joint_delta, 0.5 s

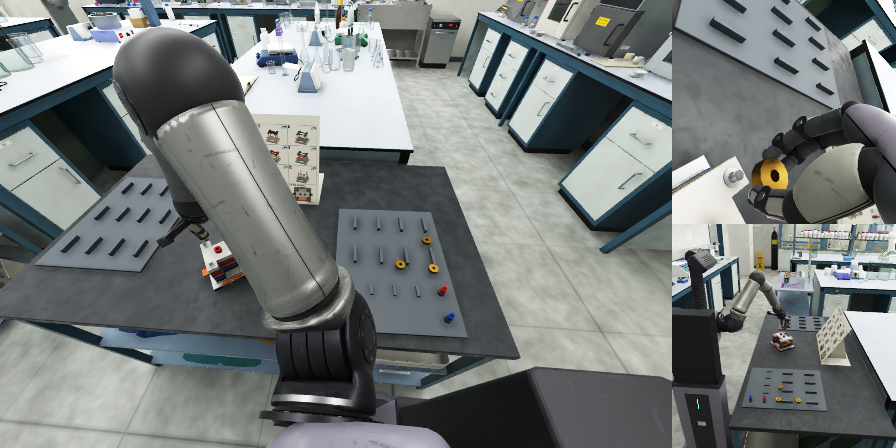R joints 156 22 -33 113 21 3 -26, 437 -436 126, 0 -1 -100, 81 -59 0, 18, tips 13 23 104, 20 53 105, 5 55 105, -8 36 47. Torso joints 715. Base. Head -86 49. Camera 56 -80 605, 5 -66 -75, -100 -7 0

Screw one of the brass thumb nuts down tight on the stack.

R500515511496489507491485t501514496i499492498m501493498r500500500 B500500500 E500500
